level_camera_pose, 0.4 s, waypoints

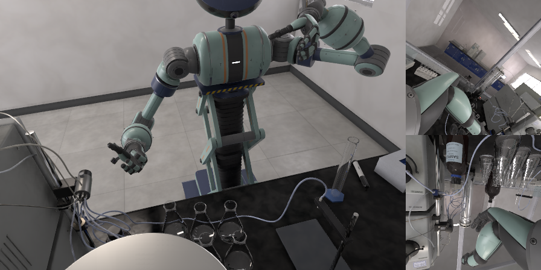R -265 493 582, -20 -82 -54, 65 30 -70, 62, tips 15 8 125, 24 86 126, 6 85 125, -10 40 66. L 216 267 766, -85 29 -44, -47 -4 88, 96, tips 15 12 123, 21 -106 124, 4 -106 125, -13 -107 122. Camera 1594, -4 60 80, 100 6 0
R434623395480418446565530430062t500500500i500500500m500500500r500500500 L554567441415529456453496588096t500500500i500500500m500500500r500500500

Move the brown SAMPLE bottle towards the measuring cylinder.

R431636392453452426573525437062 L554567442415528456453496588096
